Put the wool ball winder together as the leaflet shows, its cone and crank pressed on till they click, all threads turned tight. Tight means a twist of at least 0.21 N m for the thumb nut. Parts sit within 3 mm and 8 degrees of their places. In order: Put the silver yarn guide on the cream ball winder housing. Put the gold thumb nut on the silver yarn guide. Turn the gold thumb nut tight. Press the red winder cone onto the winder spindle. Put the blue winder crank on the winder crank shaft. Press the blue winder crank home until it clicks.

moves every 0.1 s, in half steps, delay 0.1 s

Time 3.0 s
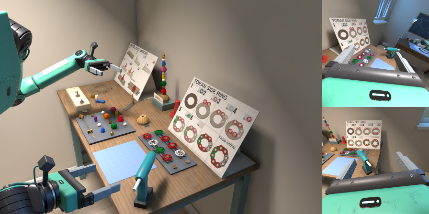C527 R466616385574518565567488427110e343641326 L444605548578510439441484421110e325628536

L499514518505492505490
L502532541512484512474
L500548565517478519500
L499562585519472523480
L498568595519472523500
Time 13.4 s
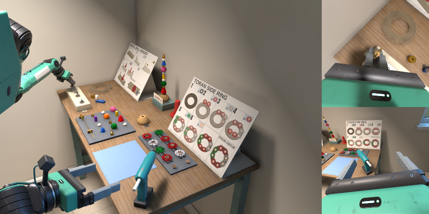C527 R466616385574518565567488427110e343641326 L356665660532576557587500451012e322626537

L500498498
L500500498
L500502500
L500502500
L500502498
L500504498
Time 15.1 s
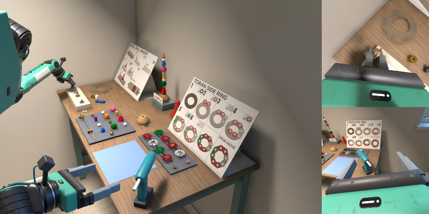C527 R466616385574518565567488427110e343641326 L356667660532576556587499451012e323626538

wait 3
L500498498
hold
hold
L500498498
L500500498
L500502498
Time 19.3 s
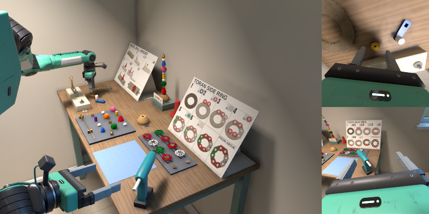C527 R466616385574518565567488427110e343641326 L391670642499600500503500400055e335602569

hold
hold
hold
L496512499
L494528499
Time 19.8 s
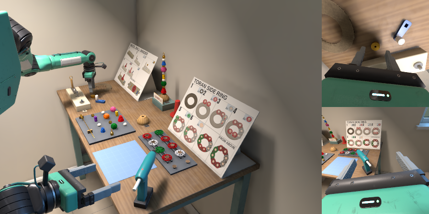C527 R466616385574518565567488427110e343641326 L391670642500600501503501400055e335603568

L492538497498502500500
L494542497
L498538498500500500500
L498528500
L498514498
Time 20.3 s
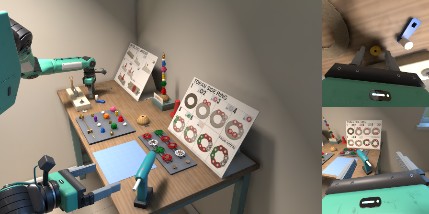C527 R466616385574518565567488427110e343641326 L390681642500600499502499400055e338607567

L498502498
hold
L498498500500500500460
L498498500500500500460
L500498498500500500460
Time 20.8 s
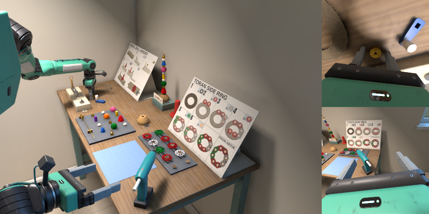C527 R466616385574518565567488427110e343641326 L390682642500600500502500400042e339607567

L498498498500500500469
L498494498
L498476498
L498458498
L498450498
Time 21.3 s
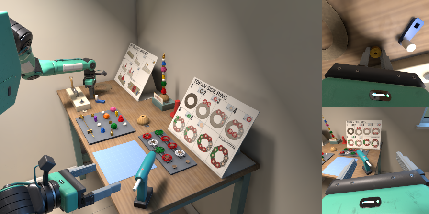C527 R466616385574518565567488427110e343641326 L390679642500600499502499400029e337606567

L498456498e485482504
L498472500e491486505
Le500496502
hold
hold
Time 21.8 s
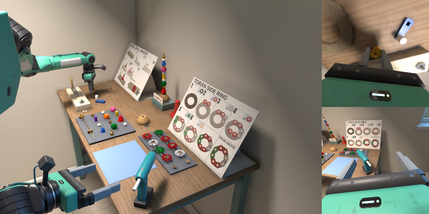C527 R466616385574518565567488427110e343641326 L390672642500600499502499400029e335603568

hold
hold
hold
L496498497
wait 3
L486480502502490500500
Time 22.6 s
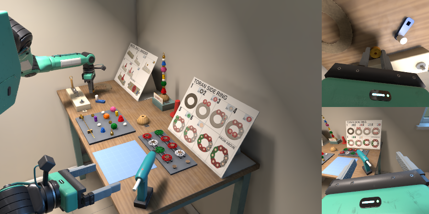C527 R466616385574518565567488427110e343641326 L390672641500600499502499400029e335603568

L467464505502478498500
L442454511500468498500
L423456517498460500500
L412470517498454500500e465488489
L413488515500456500500
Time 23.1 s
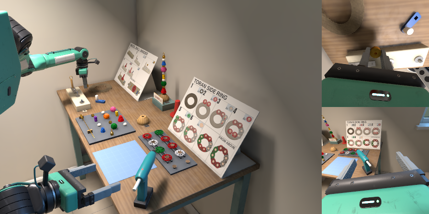C527 R466616385574518565567488427110e343641326 L376663645501600500530499405029e327601566

L432502508500464502500
L457508502500476502500
L480506499502488500500
L494500499
L500496498500500500500
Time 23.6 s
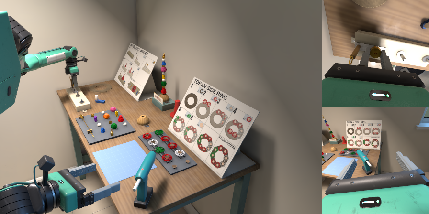C527 R466616385574518565567488427110e343641326 L363664647500600500552500415029e323602563

hold
L498498498
L495500495
L493500491
L491504491
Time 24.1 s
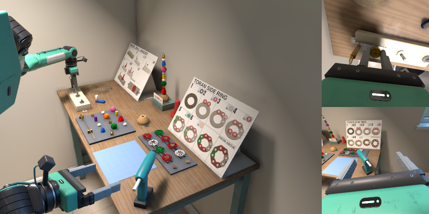C527 R466616385574518565567488427110e343641326 L362664646500600500552500415029e323602562

L493508493
L495506495
hold
hold
L500498498
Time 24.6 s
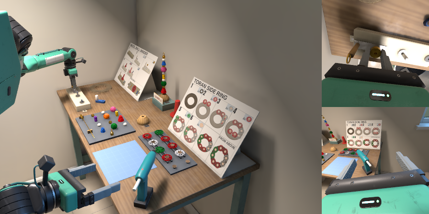C527 R466616385574518565567488427110e343641326 L361666645500600500552500415029e322603561

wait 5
L500498498
L498502498
L496504497
L497504495
L497504495
L497504495
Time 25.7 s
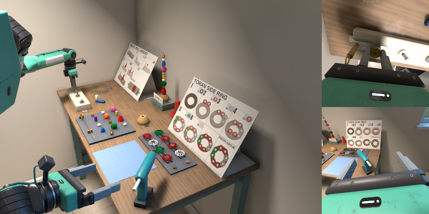C527 R466616385574518565567488427110e343641326 L361668645500600500552500415029e322604561

L497504495
L497504495
L497502495
hold
hold
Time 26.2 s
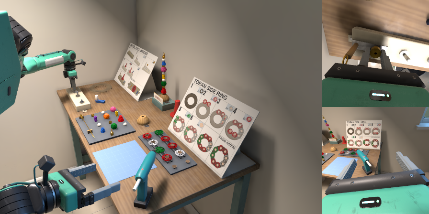C527 R466616385574518565567488427110e343641326 L360669644500600500552500414029e322604560

L498500498
L500502498
L500502498
L500502498
L500504498
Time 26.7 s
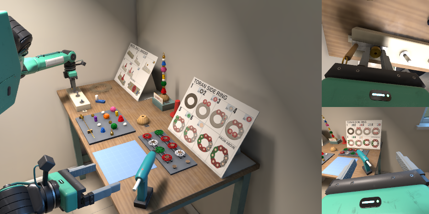C527 R466616385574518565567488427110e343641326 L360670645500600500552500415029e322605560

L500502498
L500504498
hold
hold
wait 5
L500504498500520500500
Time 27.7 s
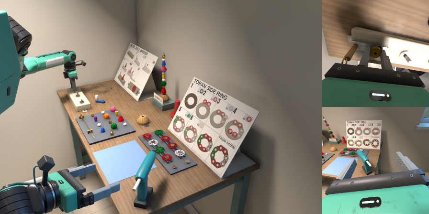C527 R466616385574518565567488427110e343641326 L360670645500600500552500415029e323605561

L501504496500558500500
L501504496500584500500
L501504496500590500500
L501504496500592500500
L501504496500592500500
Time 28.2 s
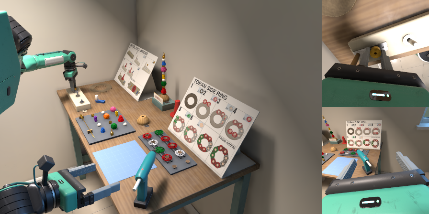C527 R466616385574518565567488427110e343641326 L360670645500600500482500402029e320600563

L501504494500592500500
L503504494500592500500
L503504496500592500500
L503504496500594500500
L501504494500592500500
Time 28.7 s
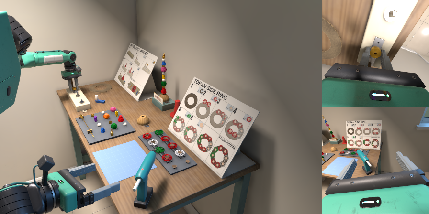C527 R466616385574518565567488427110e343641326 L361670645500600500413501450029e319595565

L501504496500592502500
L501504496500590502500
L501504496500592502500
L501504496500592502500
L500504498500592502500
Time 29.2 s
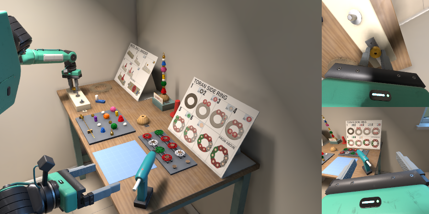C527 R466616385574518565567488427110e343641326 L361670645500600501406500534029e318590567

L500504498502594502500
L502504498501592504500
L502504498501592504500
L502504500504594503500
L502504500504592501500
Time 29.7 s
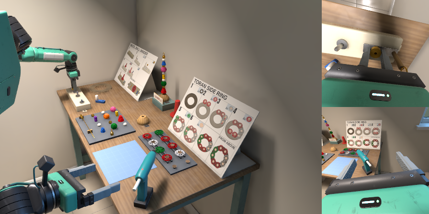C527 R466616385574518565567488427110e343641326 L361670645499600501466498594028e318587569

L502502498504592503500
L504502499504592503500
L504502501502592500500
L504502501502592500500
L506502499504592501500
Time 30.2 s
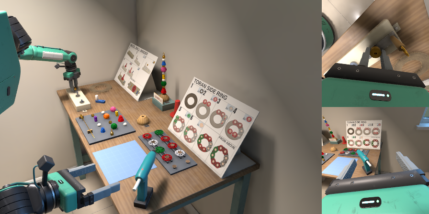C527 R466616385574518565567488427110e343641326 L361670645499600503549498587028e317583569

L506502499504594501500
L506502501504594501500
L508500499504592501500
L508500499502564500500
L510500500500530498500
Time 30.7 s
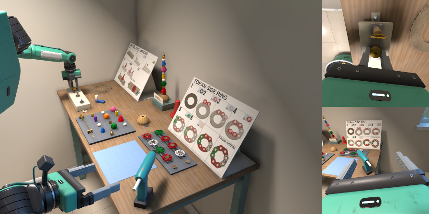C527 R466616385574518565567488427110e343641326 L361670645500600504597499526028e315581569

hold
L510500501
hold
L510500501500500498514
L508498499498506498500
L504496499494510499500e508510501
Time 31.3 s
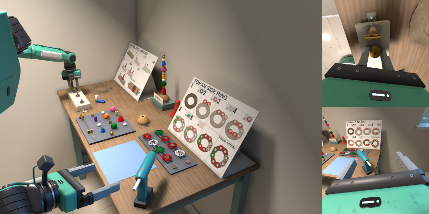C527 R466616385574518565567488427110e343641326 L362670645501600504598498521042e316581570

L496494497494476499500e506542487
L496494497496426497500e511586467
L496496497498398498500e518596460
L498498498498392500500
L498500498498390500500
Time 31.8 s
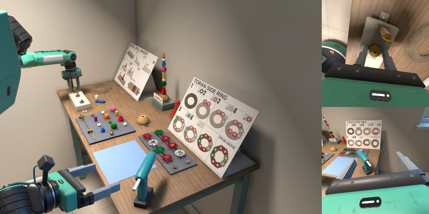C527 R466616385574518565567488427110e343641326 L362670644501600501564499577042e319598563

L498500498498390500500
L498498498498392500500
L498498498498390500500
L500498500500390500500e522536487
L500498500500390500500
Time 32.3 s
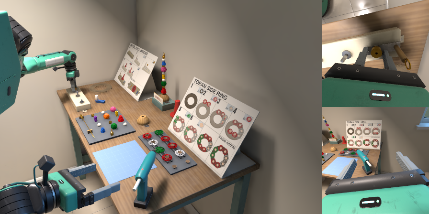C527 R466616385574518565567488427110e343641326 L362670644501600501465500594042e323606560

L500498498498390500500
L498498498498390500500e517520492
L498498498500390498500
L498496498500392498500
L500498500498392498500
